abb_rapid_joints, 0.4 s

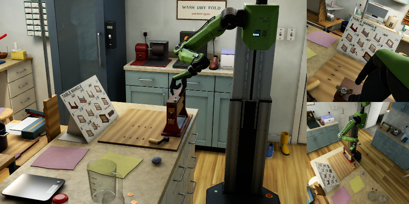R joints -23 51 131 -106 120, 327 -438 249, 26 -13 -96, -7 -99 12, 13, tips 15 27 124, 15 66 126, 6 43 74, -10 40 66. Torso joints 943. Base. Camera 2241 -249 889, -93 -15 -34, -16 99 -1
MoveAbsJ [-22.9,50.8,130.6,-105.8,120.2], vmax, fine, tool0;
g_MoveTo 13.1;
Set_thumb [15.5,26.8,124.5];
Set_index [15.0,66.5,125.7];
Set_middle [6.3,43.3,73.9];
Set_ring [-10.0,40.0,66.1];
Set_torso [942.5];
Set_base [0.0,0.0,0.0];

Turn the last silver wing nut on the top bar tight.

MoveAbsJ [-22.8,51.4,132.1,-108.0,120.7], vmax, fine, tool0;
g_MoveTo 12.8;
Set_thumb [17.4,27.9,124.5];
Set_index [14.8,67.3,125.7];
Set_middle [6.3,43.4,74.1];
Set_ring [-10.0,40.8,65.8];
